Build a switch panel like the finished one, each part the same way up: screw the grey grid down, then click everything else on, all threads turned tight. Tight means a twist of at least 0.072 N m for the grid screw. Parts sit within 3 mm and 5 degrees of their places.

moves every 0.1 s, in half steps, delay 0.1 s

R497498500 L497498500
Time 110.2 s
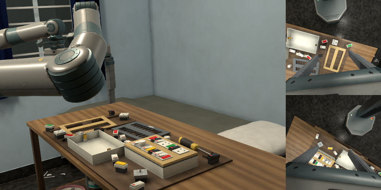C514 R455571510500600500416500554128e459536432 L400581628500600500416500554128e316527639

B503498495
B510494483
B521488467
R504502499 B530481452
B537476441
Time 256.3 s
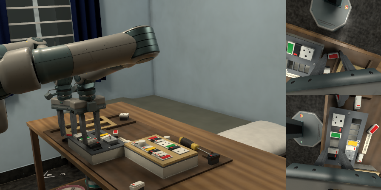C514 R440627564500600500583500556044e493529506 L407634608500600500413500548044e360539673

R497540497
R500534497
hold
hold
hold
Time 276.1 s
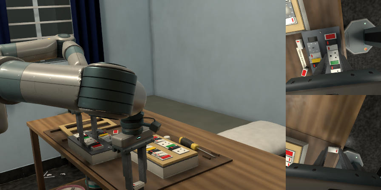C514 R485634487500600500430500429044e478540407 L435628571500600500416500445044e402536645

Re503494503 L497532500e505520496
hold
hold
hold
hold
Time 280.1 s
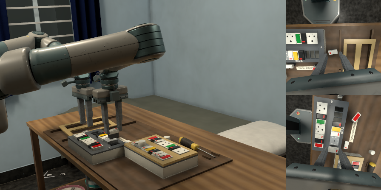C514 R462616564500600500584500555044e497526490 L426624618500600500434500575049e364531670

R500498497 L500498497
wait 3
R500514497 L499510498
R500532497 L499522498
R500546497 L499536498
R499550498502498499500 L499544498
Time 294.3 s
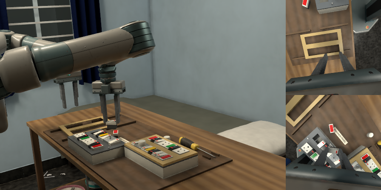C514 R455614589500600499599500490044e489525516 L401612654500600500416500445049e321527677

R420506542501398502500e466514568
R430510539501410502500
R447512527501432502500
hold
R487504503502482499500
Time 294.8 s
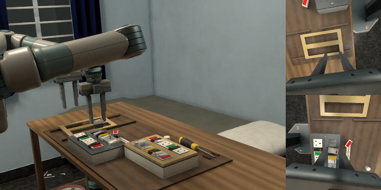C514 R440616597500600500586500551044e483527527 L401612654500600500416500445049e321527677

hold
hold
R499498498500500500500
hold
R500500497
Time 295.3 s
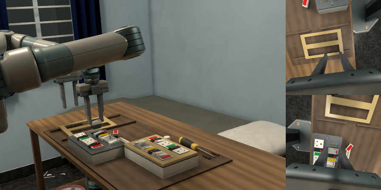C514 R440617598500600500584500555044e483527528 L401612654500600500416500445049e321527677

R500514497
R502530496
R502544496
R500550497
R500550497
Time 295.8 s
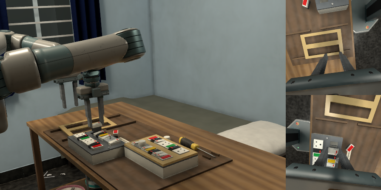C514 R440622598500600500584500555044e483532528 L401612654500600500416500445049e321527677

R500548497
R500546497
R497544497
R497540497
hold
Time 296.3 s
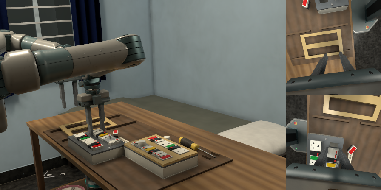C514 R440628598501600500584499555044e483535529 L401611653500600500416500445049e322527677

hold
R499518496
R499504496
R499502496
R497500497500498503511
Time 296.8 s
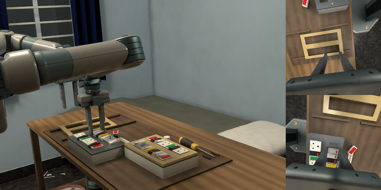C514 R440628598501600500584499555044e483535529 L401612654500600500416500445049e322527677

hold
R499498498
R500494497
R500490497500500500500 L499494496
R499478496 L506478492502496499500
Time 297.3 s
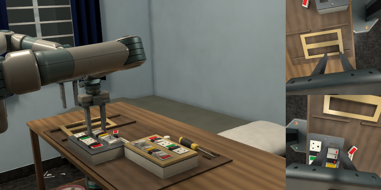C514 R440628598500600500583500555055e483535529 L401612654500600500416500445049e321527677

R503460492 L520464483502490499500
R521448463 L550474460500474500500
R544444428e537458426 L580496437500458500500
R566456393e551460390 L606520417500446500500
R581470370 L617534410500440500500
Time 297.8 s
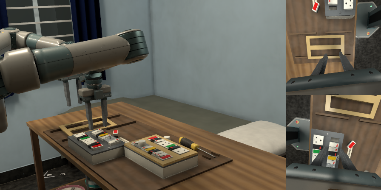C514 R445619589500600500583500555055e488528518 L412609646500600500429500430049e335524676

R586482358 L618542407500436500500e657504471
R586484355 L616546408500436500500e655510462
R586486355 L616546408499436498500e654518452
R587486356 L619546408500436497505e650526445
R587486356 L619546408500436497500e642528438
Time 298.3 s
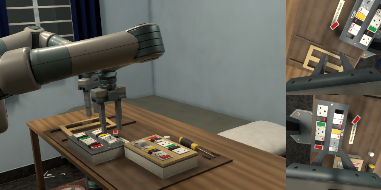C514 R464616561500600501583500555055e498525485 L437618627499600500467500406054e367526669

R588486353 L617546410500438497500
R586486355 L604542418500444497500
R587486356e483508333 L586532431500454497500
R586486358e472508339 L554520456500470497500
R584486359e462508343 L527510477
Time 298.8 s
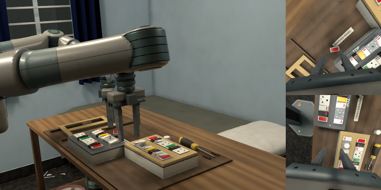C514 R482613531499600501583500555055e496526449 L457626612500600500503500400054e389531656

R575488372e460512368
R563490393
R541492431 L498498501500500500500
R521496463
hold
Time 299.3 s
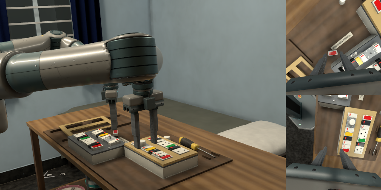C514 R494612511499600501583500555055e489528428 L458627611500600500505500400054e391532655

hold
hold
hold
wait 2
R495496504 L495498504
hold
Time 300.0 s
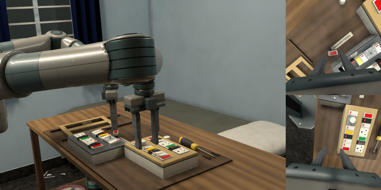C514 R495612511500600500583500555055e489528427 L458627611500600500505500400054e391532655

R495496504
hold
hold
hold
L497514500
L497528500
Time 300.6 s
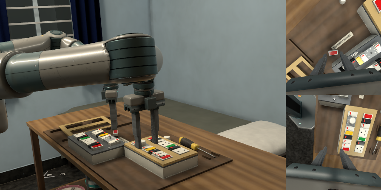C514 R494611511500600500583500555055e489528428 L458627611500600500505500400054e391532655

L496540501
L496540501
L496530501
L497516500500500500480
hold
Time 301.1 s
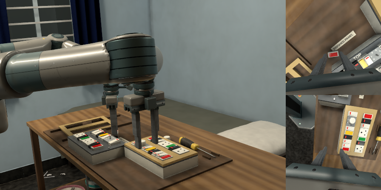C514 R494611511500600500583500555055e489528428 L458634611500600500505500400054e391536655

hold
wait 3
L497496500
L497484500
L497464500
L489428496499512498500
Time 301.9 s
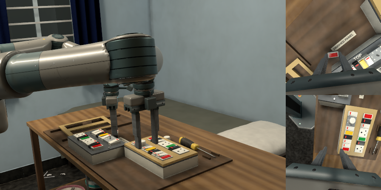C514 R494611511499600500583500555055e489528428 L458633611500600500505500400043e391535655

L477400491500528500500
L453400482500560500500e466436516
L434416475500590500500
L417448468500610500500
L413474467500616503500
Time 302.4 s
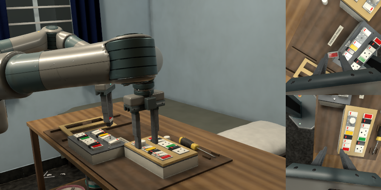C514 R494611511499600500583500555055e489528428 L449616608501600500462501407043e384524659

L419498470500608503500
L431510475500594503500e482506513
L453512482498562501500
hold
L489502496500512500500
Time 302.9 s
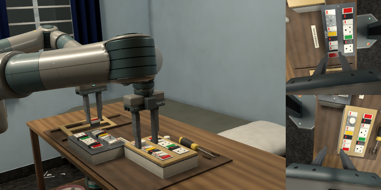C514 R494611511500600500583500555055e489528428 L437616603500600500417500444043e380525661

hold
hold
hold
L497514503
L497530503499500498500
L495546504
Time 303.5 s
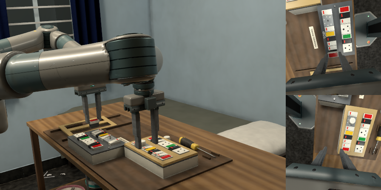C514 R494611511500600500583500555055e489528428 L437618603500600500416500445043e380526662

L497552503
L497552503
L497550500
L497544500
L497542500
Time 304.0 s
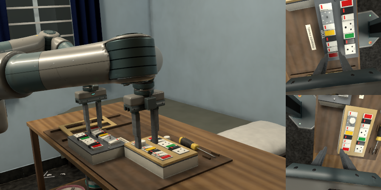C514 R494611511500600500583500555055e489528428 L436627603501600500416500445043e381532662

L497540500
L497534500
hold
hold
L496516501
L496504501
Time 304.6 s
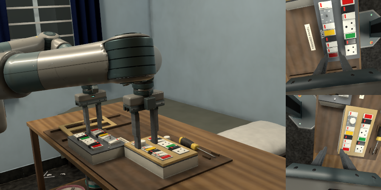C514 R494611511500600500583500555055e489528428 L436628603501600500416501445043e381533662

L496500501
L497500500498500501511
L497498500
hold
hold
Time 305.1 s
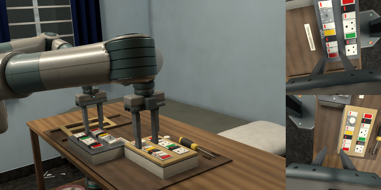C514 R494611511499600500583500555055e489528428 L437628603500600500416500445054e381533662

L497492500e502492499
L497478500e502480496
L495462507500506500500e493472501
L483454536498526501500
L468458570500550503500
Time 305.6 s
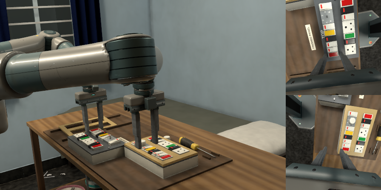C514 R494611511499600500583500555055e489528428 L436625603500600500415500447054e379529663

L454476606498574504500
L443496630498588504500
L440508642500598506500e390508547
L438514646501602504500e398512538
L438514646502604506500e403506531
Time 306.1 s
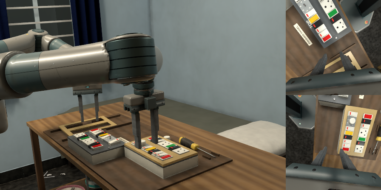C514 R494611511500600500583500555055e489528428 L427622626497600499400497498054e358529672

L438516648502602506472
L439516650504602505500
L439516647504602505500
L445514632505592503500
L454510609505578503500e446506507
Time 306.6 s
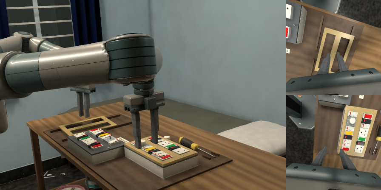C514 R494611511500600500583500555055e489528428 L415625657495600503424494565026e338532677

L471506570504552502500
L484502537
hold
L497498503
hold
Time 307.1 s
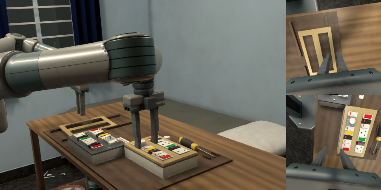C514 R494611511500600500583500555055e489528428 L410626668496600507446492584026e333532678

hold
hold
hold
L500498497
hold
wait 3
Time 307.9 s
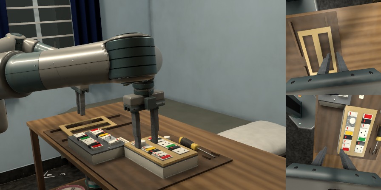C514 R494611511500600500583500555055e489528428 L410626668495600507446492583026e333532677

R502478511500504500500 L499510498
R505460530500506500500 L499522498
R516464571500516500500 L500536500
R524484611500524500500e537476613 L500544500
R533506640499530498500e543484648 L500544500
R535518654499532498500e539494665 L498538501501500502500
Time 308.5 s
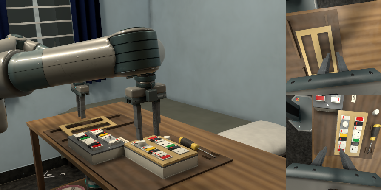C514 R497607523499600500588501547055e494524443 L410632668495600507446492583026e335535678

R536524659502534499500e530506667 L498524501
R536528659502534499500e520514665 L499510498500500500482
R535528657503534497500e510518665 L497502497
R536528659503534497500e500522666
R538530657503534497500
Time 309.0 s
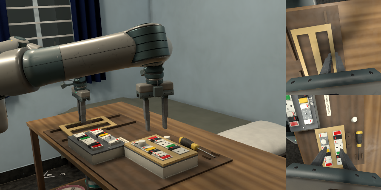C514 R505612556499600499597501525055e498526477 L411636668495600507446491583015e336537678

R538534657502534499487 L499496498
R535548652502532499500 L499482498
R533564640502530499500 L499464496
R527576614503524497500 L501432483500494500500
R521578585502520496500 L504410465500486500500e500458497
